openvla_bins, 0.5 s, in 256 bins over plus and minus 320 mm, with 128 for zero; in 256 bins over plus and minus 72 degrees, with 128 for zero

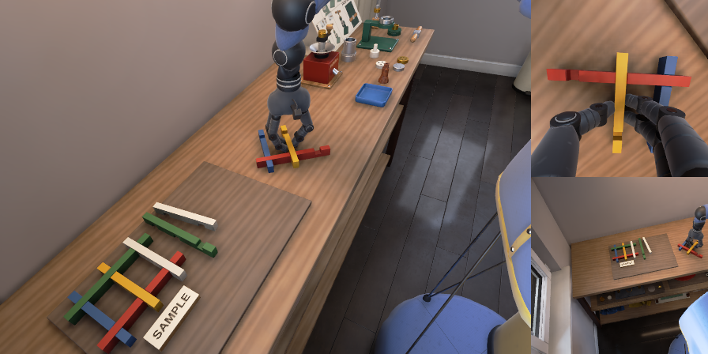R 68 -102 885, 6 70 71, -98 16 -7, 10, tips 0 -17 176, 15 15 178, -15 16 178. Camera 590, -9 -70 -71

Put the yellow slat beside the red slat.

128 128 128 128 128 128 31 128 119 131 128 136 131 128 136 131
